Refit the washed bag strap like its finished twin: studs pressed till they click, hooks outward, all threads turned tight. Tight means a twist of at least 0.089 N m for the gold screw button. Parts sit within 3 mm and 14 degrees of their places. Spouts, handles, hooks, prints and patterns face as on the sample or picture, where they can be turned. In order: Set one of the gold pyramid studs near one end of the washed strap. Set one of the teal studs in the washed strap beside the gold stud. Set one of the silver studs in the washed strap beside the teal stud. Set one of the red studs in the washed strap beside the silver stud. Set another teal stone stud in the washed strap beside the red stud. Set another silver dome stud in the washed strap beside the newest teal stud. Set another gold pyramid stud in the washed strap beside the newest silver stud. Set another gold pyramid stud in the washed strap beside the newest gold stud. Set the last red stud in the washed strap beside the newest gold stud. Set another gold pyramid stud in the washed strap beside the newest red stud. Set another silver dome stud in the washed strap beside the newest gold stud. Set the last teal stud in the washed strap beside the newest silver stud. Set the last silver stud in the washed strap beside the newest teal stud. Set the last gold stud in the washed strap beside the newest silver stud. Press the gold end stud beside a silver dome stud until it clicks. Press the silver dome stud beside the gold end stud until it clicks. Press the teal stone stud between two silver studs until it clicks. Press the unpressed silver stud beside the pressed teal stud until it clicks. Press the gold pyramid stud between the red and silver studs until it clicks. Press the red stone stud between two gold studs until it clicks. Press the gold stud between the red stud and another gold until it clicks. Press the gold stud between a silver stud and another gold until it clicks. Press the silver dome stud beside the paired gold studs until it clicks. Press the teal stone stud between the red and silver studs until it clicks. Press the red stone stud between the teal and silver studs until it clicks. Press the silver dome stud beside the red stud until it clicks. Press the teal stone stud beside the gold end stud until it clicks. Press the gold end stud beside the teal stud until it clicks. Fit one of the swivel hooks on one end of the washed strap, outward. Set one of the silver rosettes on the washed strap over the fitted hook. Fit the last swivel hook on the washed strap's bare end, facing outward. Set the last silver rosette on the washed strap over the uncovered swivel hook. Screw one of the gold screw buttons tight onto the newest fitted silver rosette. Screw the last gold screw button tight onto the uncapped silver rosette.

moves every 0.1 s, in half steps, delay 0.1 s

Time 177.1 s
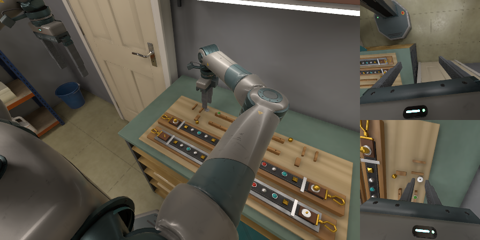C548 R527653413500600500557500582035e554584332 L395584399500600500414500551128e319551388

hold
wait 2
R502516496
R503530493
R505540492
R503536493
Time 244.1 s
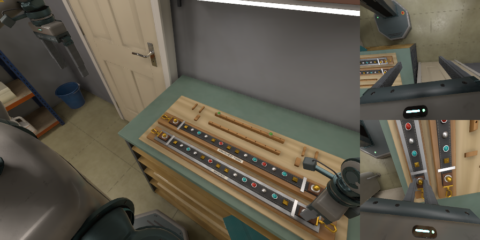C548 R591653287500600500570500571023e588573202 L396584399500600500414500551128e318550387

R499498498500366500500
R499498498500364500500
R499498498500364500500
R499498498500364500500
R499498498500366500500
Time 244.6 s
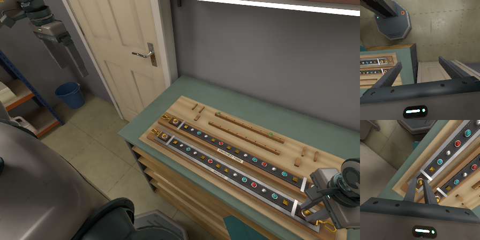C548 R591653287500600500492500600023e588573202 L396584399500600500414500551128e318550387

R499498498500366500500
R499498498500366500500
R500498500500364500500
R499498498500378500500
R497498499500452500500
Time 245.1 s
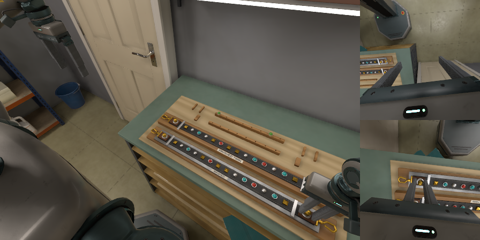C548 R591653287500600500415500552023e588574202 L396584399500600500414500551128e318550387

R497498499500538500477
R499498498500606500500
R499498498500636500500e502494503 Le503500501
R499498498499646498500
R501498497499650498500
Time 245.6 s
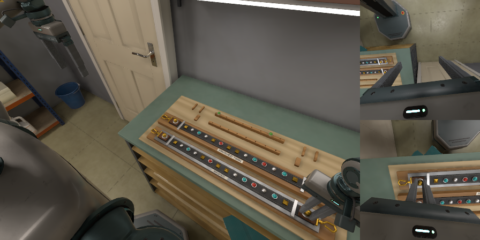C548 R591653287500600500447500585016e588573203 L396584399500600500414500551128e318550387

R501498497500652500500
R501498497500650500500
R502498496500650500500
R501498495500648500500
R501500495500648500500
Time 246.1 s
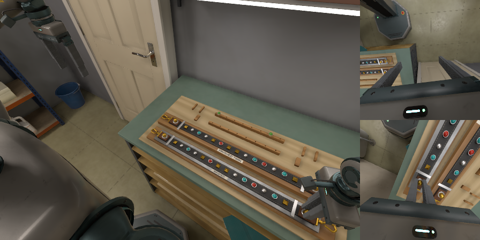C548 R591653288500600500547500588016e588573203 L395584399500600500414500551128e318550387

R500500493500648500500
R500500493498650501500
R500502493498650501500
R499502491498650501500
R498502492498648501500
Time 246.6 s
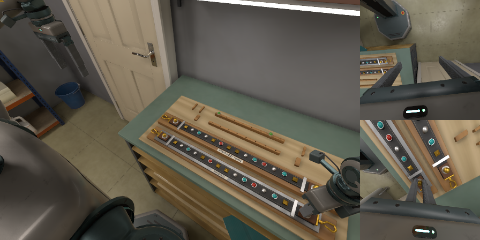C548 R591653288500600501599500514016e588573203 L396584399500600500414500551128e318550387

R497504490498648501500
R497504490498648501500
R495504491499648503500
R495504491499650503500
R493504492499650503500
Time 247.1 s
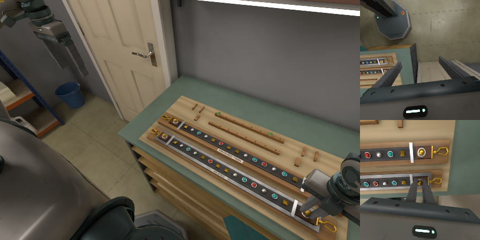C548 R592653288501600500562500421016e588573203 L396584399500600500414500551128e318550387

R493504492499648503500
R493504492499648503500
R492504495501648502500
R492504495501648502500
R492504495501640502500
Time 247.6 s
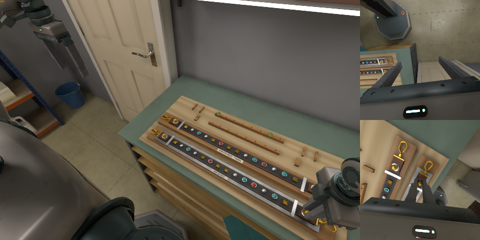C548 R592653287501600500463500407016e588574203 L396584399500600500414500551128e318550387

R493504497501602502500
R493504497501558502500
hold
hold
hold
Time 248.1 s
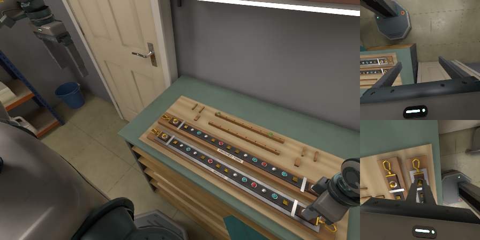C548 R592653287501600500419500441016e588574202 L396584399500600500414500551128e318550387

hold
R495502499501452502510
R495502499501406502507
R497498499500368500500
R499494498500356500500
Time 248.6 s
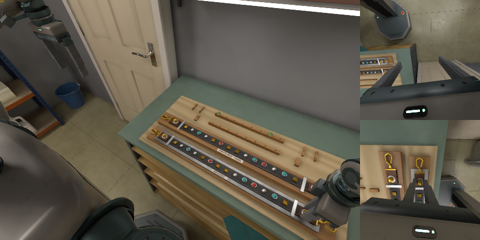C548 R591653287500600500440500420023e588574203 L396584399500600500414500551128e318550387

R499494498500352500500
R499496498500352500500
R499496498500356500500
R499498498500360500500
R497498499500364500500
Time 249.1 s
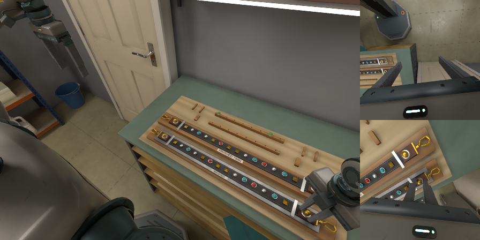C548 R591653287500600500545500411023e588574203 L396584399500600500414500551128e318550387

R497498499500364500500
R499498498500364500500
R499498498500364500500
R499498498500366500500
R499498498501366502500
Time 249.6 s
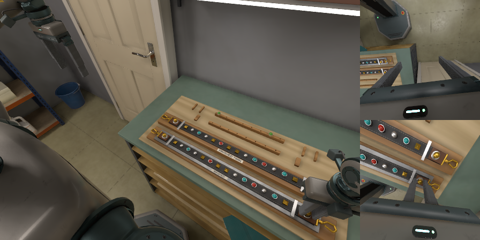C548 R591653287500600499599500485023e588574203 L396584399500600500414500551128e318550387

R500498500501366502500
R500498500500364500500
R500498500500364500500
R497498499500364500500
R499500498500366500500
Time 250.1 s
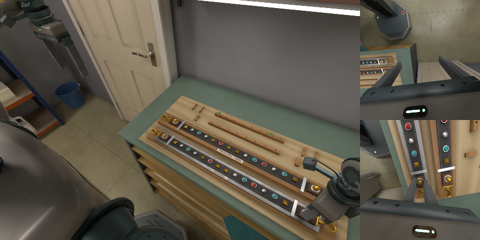C548 R591653287500600500570500572023e588574203 L396584399500600500414500551128e318550387

R498500497500366500500
R499498498500366500500
R499498498500364500500
R497498499500364500500
R499498498500364500500
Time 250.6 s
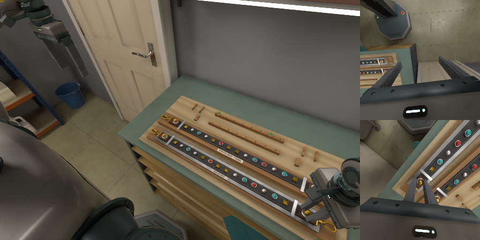C548 R591653287500600500492500600023e588574202 L396584399500600500414500551128e318550387

R499498498500366500500
R499498498500366500500
R499498498500366500500
R499498498500380500500
R499498498500452500500
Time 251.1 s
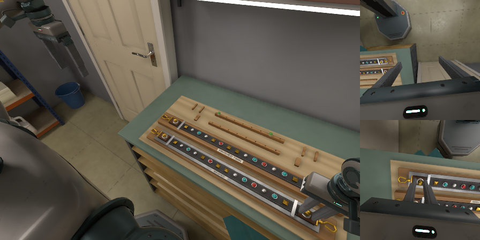C548 R591653287500600500411500545023e588574202 L396584399500600500414500551128e318550387

R499498498500538500477
R497498499500606500500
R499498498500636500500
R499498498500646500500
R501498497500648500500
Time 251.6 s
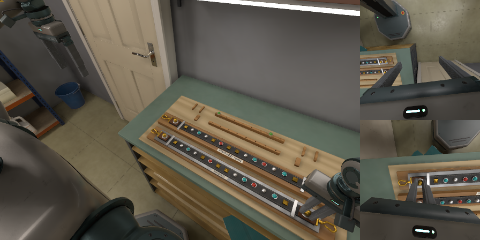C548 R591653287500600500448500585016e588574202 L396584399500600500414500551128e318550387

R501498497500648500500e502496503
R501498497500648500500
R502498496500648500500
R501498495500650500500
R501500495500650500500
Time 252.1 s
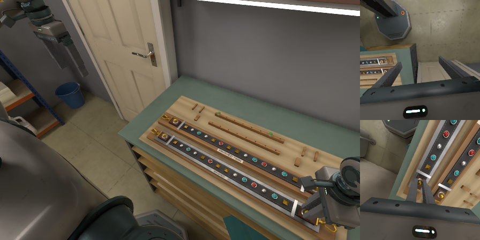C548 R591653287500600500547500588016e588574203 L395584399500600500414500551128e318550387

R501500495500650500500
R500500493499648498500
R500502493499648498500
R499502491498648501500
R498502492498650501500
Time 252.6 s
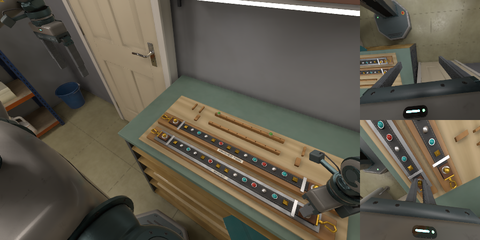C548 R591653288500600500599500514016e588574203 L396584399500600500414500551128e318550387

R498504492498650501500
R497504490498648501500
R495504491498648501500
R495504491498648501500
R495504491498648501500
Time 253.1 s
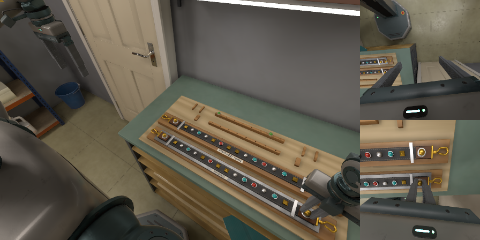C548 R592653288501600501562500422016e588574202 L396584399500600500414500551128e318550387

R493504492499648503500
R494504494499648503500
R492504495499648503500
R492504495499648503500
R493504497501642502500
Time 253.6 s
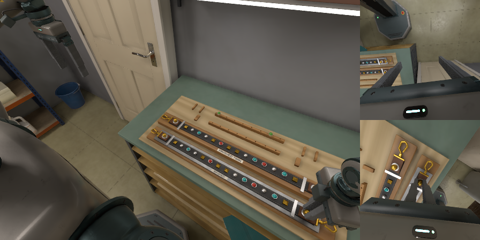C548 R592653287501600500464500407016e588574202 L396584399500600500414500551128e318550387

R493504497501604502500
hold
hold
hold
hold
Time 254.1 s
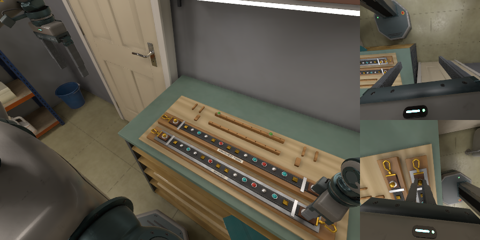C548 R592653287501600500420500441016e588574202 L396584399500600500414500551128e318550387

hold
R495502499501454502510
R495502499501406502507
R497498499501368502500
R497496499500356500500
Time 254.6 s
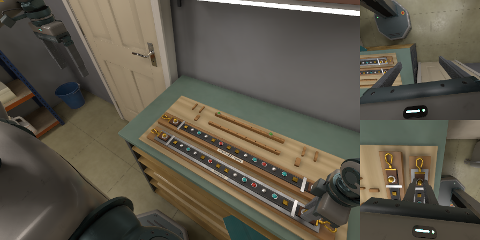C548 R591653287500600500448500414023e588575202 L396584399500600500414500551128e318550387

R499494498500354500500
R497496499500352500500
R499496498500356500500
R499496498500360500500
R499498498500362500500
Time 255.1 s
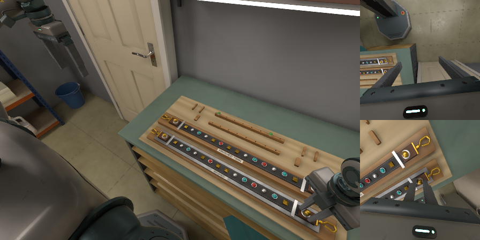C548 R591653287500600500545500411023e588575203 L396584399500600500414500551128e318550387

R499498498500364500500
R497498499500364500500
R499498498500366500500
R499498498500366500500
R499498498501366502500
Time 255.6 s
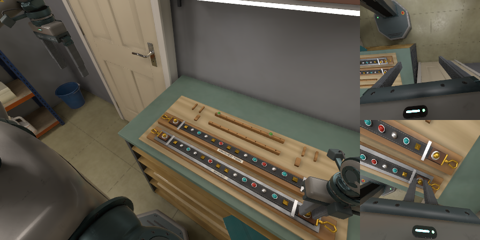C548 R591653287500600499597500476023e588575203 L396584399500600500414500551128e318550387

R499498498501364502500
R499498498500364500500
R499500498500364500500
R497500499500366500500
R497498499500366500500
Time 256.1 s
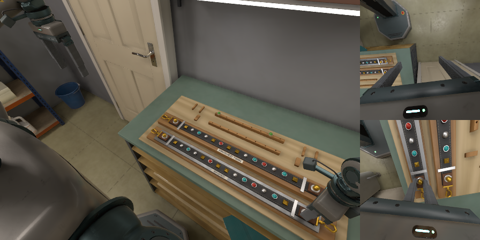C548 R591653287500600500576500565023e588575202 L396584399500600500414500551128e318550387

R499498498500366500500
R499498498500364500500
R499498498500364500500
R499498498500364500500
R499498498500366500500
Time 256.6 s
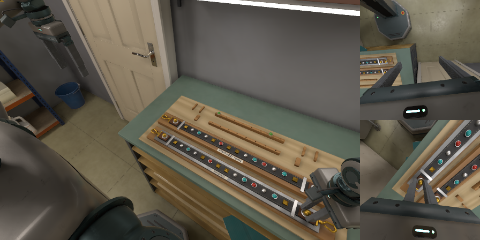C548 R591653287500600500482500598023e588575202 L396584399500600500414500551128e318550387

R499498498500366500500
R499498498500366500500
R499498498500364500500
R497498499500378500500
R497498499500452500500
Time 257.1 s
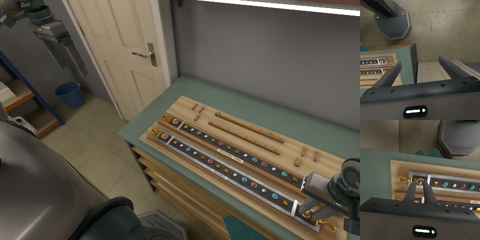C548 R591653287500600500414500552023e588575202 L396584399500600500414500551128e318550387

R497500499500538500477
R499500498500606500500
R499500498500636500500
R499500498500646500500
R499500498500648500500
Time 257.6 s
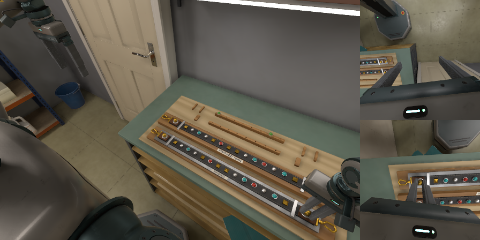C548 R591653287500600500439500579015e588575202 L396584399500600500414500551128e318550387

R501498497500650500500
R501498497500650500500
R501498497500652500500
R500500496500652500500
R500500496500652500500e503496501
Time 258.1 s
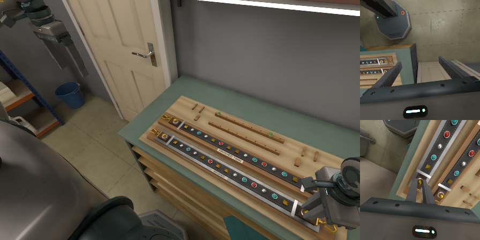C548 R591653287500600500536500593017e588575203 L396584399500600500414500551128e318550387

R500500496500652500500
R499502494498652501500
R499502494498652501500
R497502495498652501500
R498504497500652500500
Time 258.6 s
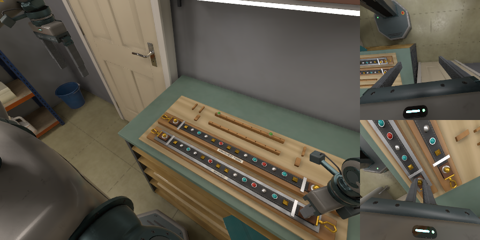C548 R591653287500600500599500515017e588574202 L396584399500600500414500551128e318550387

R498504497500650500500
R499504498500652500500
R499504498500652500500
R499504498500652500500
R501504497500650500500
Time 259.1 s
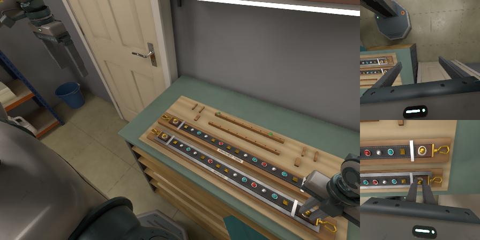C548 R591653287500600500555500416017e588575202 L395584399500600500414500551128e318550387

R501502497500652500500
R501502497500652500500
R501502497498652501500
R500502496498650501500
R500502496498644501500
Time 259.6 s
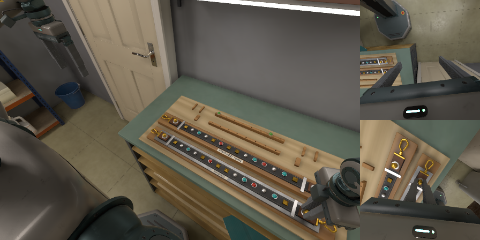C548 R591653287500600500465500406017e588575202 L395584399500600500414500551128e318550387

R500502496500606500500
hold
R499500494500524500500
hold
hold
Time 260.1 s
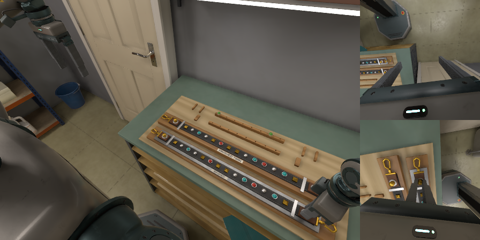C548 R591653287500600501421501439015e588575202 L396584399500600500414500551128e318550387

hold
R499498494498502501510
R499492494498502501509
R498480497
R499464498
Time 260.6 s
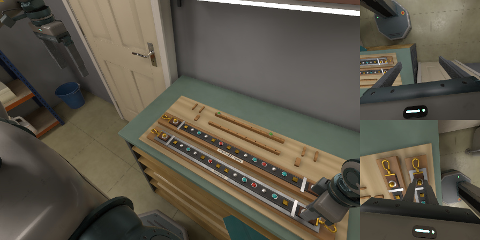C548 R591653287500600500420500440024e588575202 L396584399500600500414500551128e318550387

R498442501
R497420499499500498540
R489396504500500500540
R479380508500500500540
R468382512500500500540e514502527
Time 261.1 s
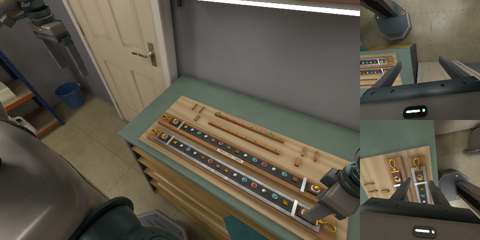C548 R591639287500600500420500440078e588573202 L396584399500600500414500551128e318550387

R460394515500500500540
R464422514500500500524
R471446510
hold
R491486501
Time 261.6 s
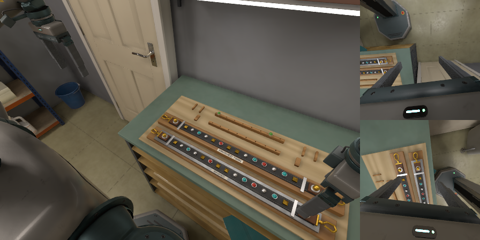C548 R584621290500600500420500440128e590573207 L396584399500600500414500551128e318550387

hold
hold
hold
hold
hold
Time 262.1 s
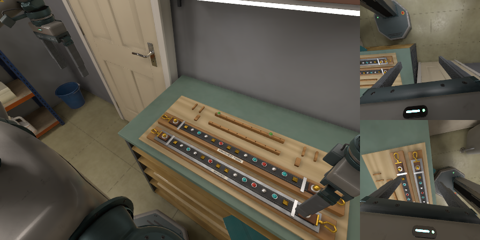C548 R584620290500600500420500440128e591574208 L396584399500600500414500551128e318550387

hold
hold
hold
hold
